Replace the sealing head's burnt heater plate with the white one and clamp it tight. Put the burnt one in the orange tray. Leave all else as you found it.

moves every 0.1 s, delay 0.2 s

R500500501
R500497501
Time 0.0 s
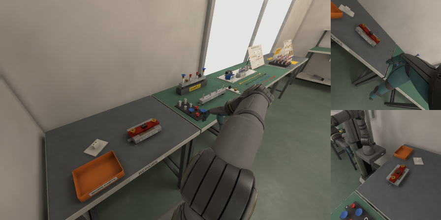C535 R549593355500600500446500584081t513490603i518589604m503590605e517549274

R500490501e500491500
R499481501e500482500
R499475501e500474500
R499475501e500473500
R500481501e500479500
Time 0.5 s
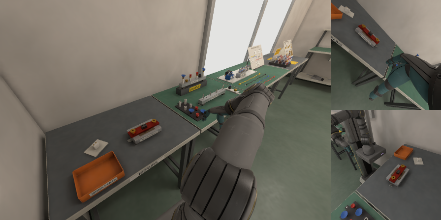C535 R549593355500600500446500584081t513490603i518589604m503590605e517548274

hold
hold
hold
hold
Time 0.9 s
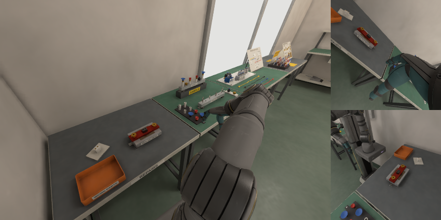C535 R549593355500600500446500584081t513490603i518589604m503590605e517549274

B501499500
B505493497
B512481491
B520467484
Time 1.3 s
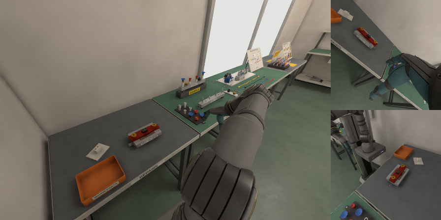C535 R549593356500600500446500584081t513490603i518589604m503590605e517549275

B527456479
B530450476
R500500501 B530449476
B527454478
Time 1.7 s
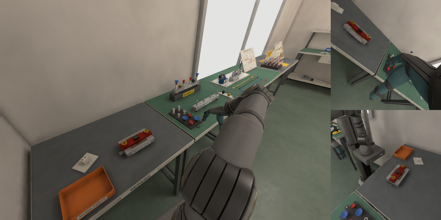C535 R549593356500600500446500584081t513490603i518589604m503590605e517549274

B522464483
B514478489
B506491496
hold
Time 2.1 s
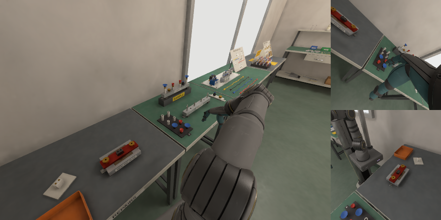C535 R549594355500600500446500584081t513490603i518589604m503590605e516549273

hold
hold
hold
R489501502t500504501i500497501m500496500
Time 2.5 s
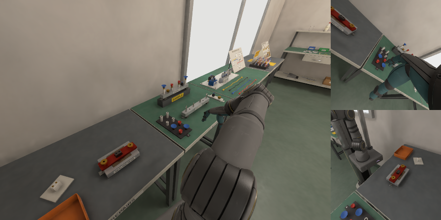C535 R549593355500600500446500584081t513490603i518589604m503590605e517549274

R476502503t500509501i500491501m500491500
R458504505500499500500t500511501i500489501m500488500
R444506507t500513500i500488500m500488500
R434508509t500508500i500493500m500493500
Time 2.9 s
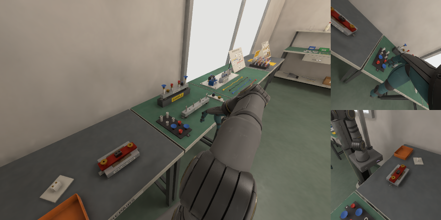C535 R543594356500600500446500584071t513498605i518580606m503581605e515549272

R428509509500499500500t500513500i500493500m500496500
R426509509t500502500i500499500
R425509509t500506500i500498500m500498500
R425510509500499501500t501522496i500486499m500491499
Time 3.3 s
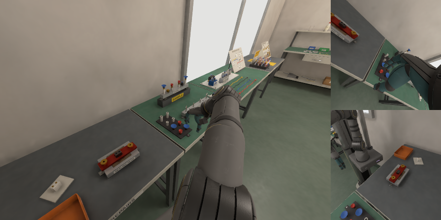C535 R522596359501600500445500584051t513510605i518572606m503574605e512550265

R425511509500499501500t500499500i500499500m500498500
R425511509i500502500m500499500
R426512509500499500500
R426513509500498500500
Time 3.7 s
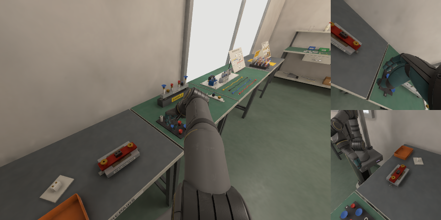C535 R499600361500600500444500583043t513514605i518568606m503570605e511550264

R426514509
R426515508
R427516508
R429519508500499501500
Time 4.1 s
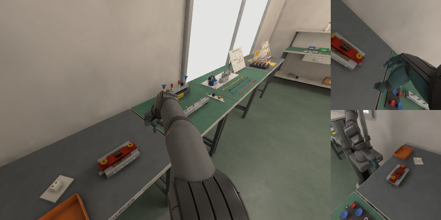C535 R476604364501600499443501582049t513509605i518570606m503570605e511550269

R433522508
R446527507
R460531505501499501500
R477531503
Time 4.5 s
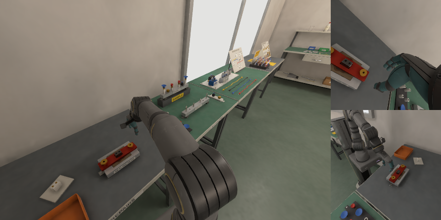C535 R456610366501600499443501582049t513509605i518570606m503570605e511550280

R488528501
R496519501
hold
hold
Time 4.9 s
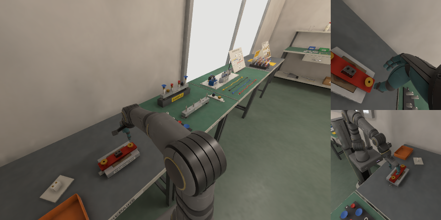C535 R449619367500600500442500582049t513509605i518570606m503570605e510550286

hold
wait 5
R501500501
hold
hold
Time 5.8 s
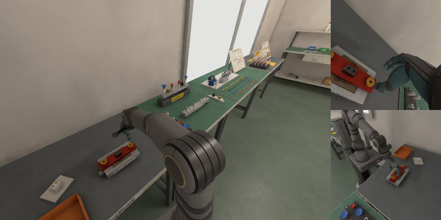C535 R450620367500600500442500581049t513509605i518570606m503570605e510550286

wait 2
R501501501499511500500
R501503501499523500500
R501504500499538500500
R501505500500547500500
R501506501501557500500
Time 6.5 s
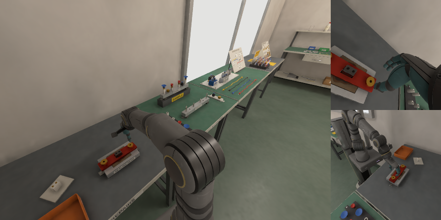C535 R450621367501600498458502591049t513509605i518570606m503570605e510551286

R501507503501566500500
R502508504502572500500e476517544
R502510504502575499500
R502512502502572499500
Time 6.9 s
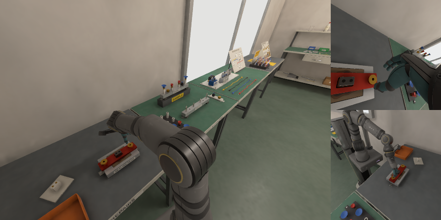C535 R450624367500600498521502598049t513509605i518570606m503570605e505553294

R502513501501564499500
R502515500501553499500
R502516500501541499500
R502514499500528499500
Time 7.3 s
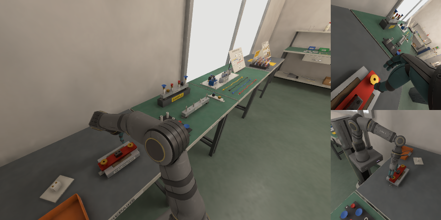C535 R451627368499600499576501565049t513509605i518570606m503570605e495561307

R501509500500516499500
hold
hold
hold
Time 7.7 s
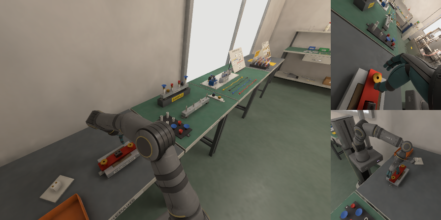C535 R451631368500600500592500538049t513509605i518570606m503570605e491566311

hold
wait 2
R501508499t500505500i500496500m500495500
R502516499500500501500
R502521499t500505500i500496500m500495500
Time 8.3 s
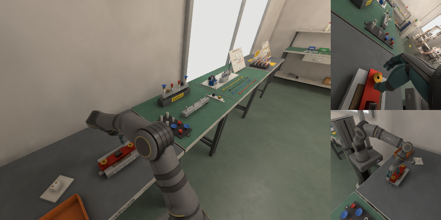C535 R451631367500600500592500538048t513509605i518570606m503569605e490566312

R501520500t500504500i500495500m500495500
R501514500t500504500i500495500m500495500
Rt500504500i500494500m500495500
Rt500504500i500494500m500495500
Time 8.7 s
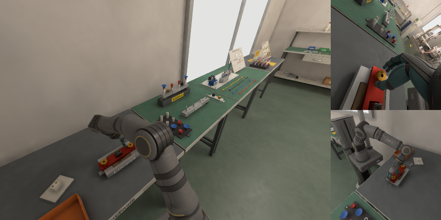C535 R451638367499600500592501538034t513516605i518563606m504562605e490567312

Rt500505500i500494500m500495500
Rt500505500i500494500m500495500
Rt500505500i500494500m500495500
Rt500502499i500497499m500500499
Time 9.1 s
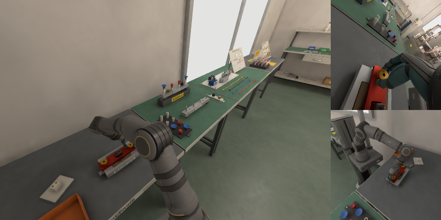C535 R451638367499600500592501538025t513519605i518557606m504557605e490567313

R500500500500499500500t500511498i500493498m500498499
R500500500500495500500t501519494i499488496m500495498
R500499500500490500500t502524492i499484495m500493498
R500499500500482500500i499484494
R500499500500475500500t501523492i500483494m500492497e514487491
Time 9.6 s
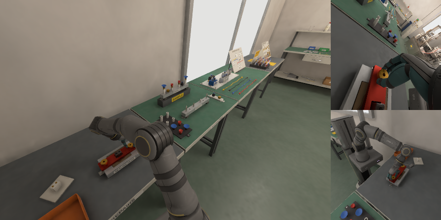C535 R451638367500600500591500542022t513521604i517556606m503556605e491567312

R500499500500469500500
R501499500500465500500t499519494i499485495m501493498
R501499500500459500500t498517495i499488496m501494498
R501499500500456500500t498519494i499486496
